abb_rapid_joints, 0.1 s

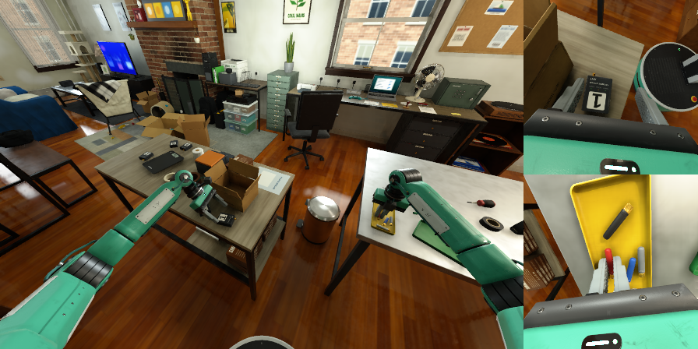R joints 35 51 -29 80 -124 96 39, 607 -514 86, 0 -1 -100, -50 -86 0, 9. L joints 42 33 -41 78 -90 88 -79, 616 181 93, -18 -65 -74, -96 26 0, 80. Torso joints 659. Base. Head 0 40. Camera 140 -1 709, 76 0 -65, 0 -100 0
T_ROB_R: MoveAbsJ [35.5,50.8,-28.6,79.5,-123.6,96.2,39.3], vmax, fine, tool0;
T_ROB_R: g_MoveTo 9.5;
T_ROB_L: MoveAbsJ [41.6,33.3,-40.6,78.4,-90.2,87.7,-78.8], vmax, fine, tool0;
T_ROB_L: g_MoveTo 80.0;
Set_torso [658.5];
Set_base [0.0,0.0,0.0];
Set_head [-0.1,40.0];

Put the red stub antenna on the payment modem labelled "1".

T_ROB_R: g_MoveTo 7.7;
Set_head [0.1,40.0];
